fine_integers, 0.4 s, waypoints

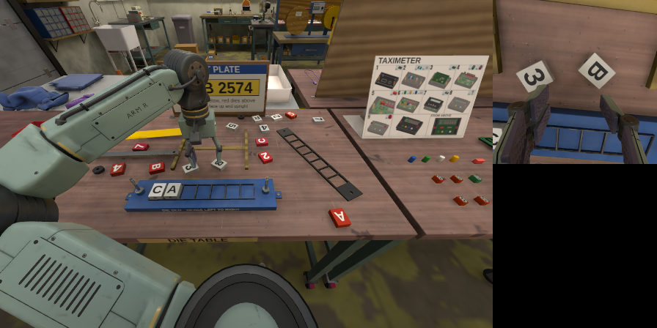R 618 122 67, -1 0 -100, 11 -99 0, 64. Base. Head 0 45. Camera 238 0 422, 71 0 -71, 0 -100 0
61806,12217,6662,-31340,-1708,142,6368,0,0,0,-24,7833

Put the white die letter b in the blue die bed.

64940,9298,6492,-30231,8492,44,6369,3,-1,0,-27,7831
